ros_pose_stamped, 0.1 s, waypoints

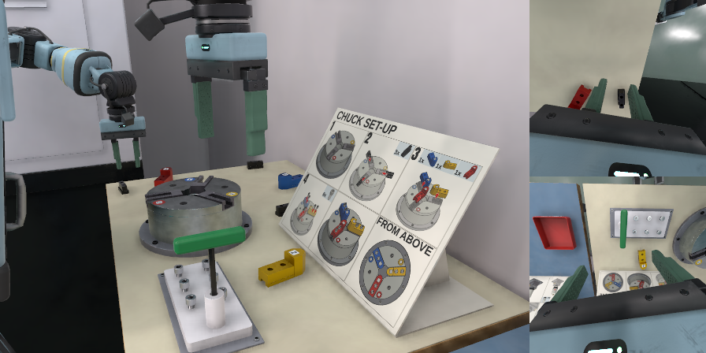R 312 -387 300, 0 0 -100, 0 100 0, 110. L 380 268 105, 1 0 -100, -93 36 -1, 37. Base. Camera 51 -832 413, 55 78 -31, 81 -58 -2
right_pose: {position: {x: 0.3121, y: -0.3874, z: 0.3001}, orientation: {x: 0.000, y: 1.000, z: 0.001, w: 0.001}}
right_gripper: {position: 0.1100}
left_pose: {position: {x: 0.3796, y: 0.2682, z: 0.1054}, orientation: {x: -0.567, y: 0.824, z: -0.003, w: 0.001}}
left_gripper: {position: 0.0370}
base: {forward: 0.0000, left: 0.0000, turn_left: 0.000}

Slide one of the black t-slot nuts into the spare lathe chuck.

right_pose: {position: {x: 0.3121, y: -0.3876, z: 0.2999}, orientation: {x: 0.000, y: 1.000, z: 0.000, w: 0.000}}
left_pose: {position: {x: 0.3825, y: 0.3345, z: 0.0745}, orientation: {x: -0.650, y: 0.760, z: -0.004, w: 0.001}}
base: {forward: 0.0002, left: 0.0004, turn_left: 0.000}
